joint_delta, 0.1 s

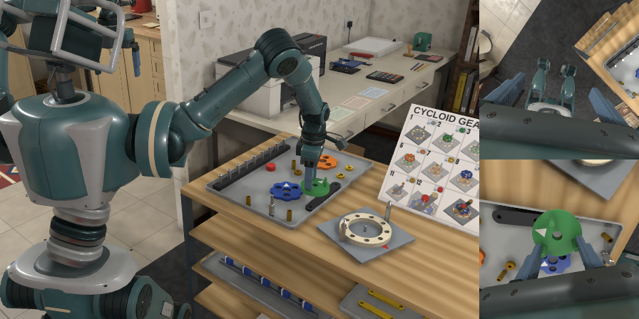R joints -14 133 -35 103 -40 43 78, 314 -545 88, 0 0 -100, -99 13 0, 57. L joints 137 19 -96 93 -45 97 -106, 351 27 372, 0 0 -100, 0 -100 0, 110. Torso joints 357. Base. Camera -868 -571 780, 86 17 -47, 19 -98 -1

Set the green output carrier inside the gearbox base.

R506510417457586498636490 B500500500
